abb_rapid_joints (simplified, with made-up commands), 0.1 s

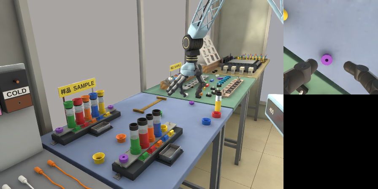R joints 47 31 -4 113 4 36 -69, 445 -458 74, 0 0 -100, 96 28 0, 50, tips 0 -37 176, 30 125 157, 0 36 178, -30 125 157. Torso joints 505. Base. Camera 428 648 426, 25 -92 -31, -97 -25 -4
MoveAbsJ [46.8,31.1,-4.0,113.2,3.7,36.0,-69.3], v10, fine, tool0;
g_MoveTo 49.7;
Set_thumb [0.0,-37.4,175.8];
Set_index [30.3,124.8,157.0];
Set_middle [0.0,35.6,178.5];
Set_ring [-30.3,124.9,156.6];
Set_torso [504.6];
Set_base [0.0,0.0,0.0];

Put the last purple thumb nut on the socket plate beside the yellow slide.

MoveAbsJ [47.9,33.3,-3.8,112.5,3.7,34.1,-70.5], v200, fine, tool0;
g_MoveTo 49.9;
Set_thumb [0.0,-37.3,175.9];
Set_index [30.3,124.7,157.1];
Set_middle [0.0,36.3,178.0];
Set_ring [-30.3,124.2,157.1];
Set_base [0.1,0.0,0.0];
